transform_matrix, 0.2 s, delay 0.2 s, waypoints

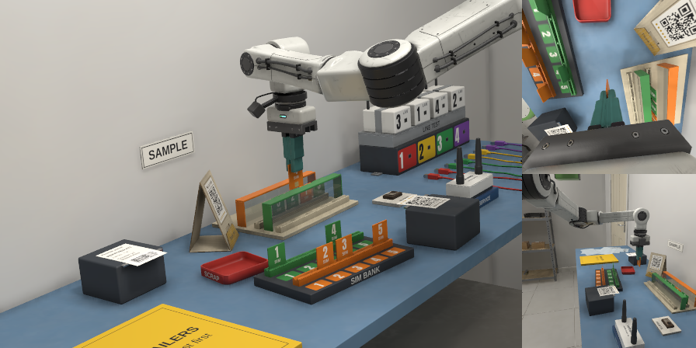R 752 278 170, 1 0 -100, 99 12 1, 2. Base. Camera -553 1435 607, 75 -61 -25, -65 -76 -8
matrix: -0.120 0.993 0.006 0.752 0.993 0.120 0.004 0.278 0.003 0.006 -1.000 0.170; gripper: 0.002
base: 0.000 0.000 0.000

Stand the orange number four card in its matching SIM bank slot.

matrix: -0.065 0.998 -0.002 0.644 0.998 0.065 0.001 0.291 0.001 -0.002 -1.000 0.170; gripper: 0.000
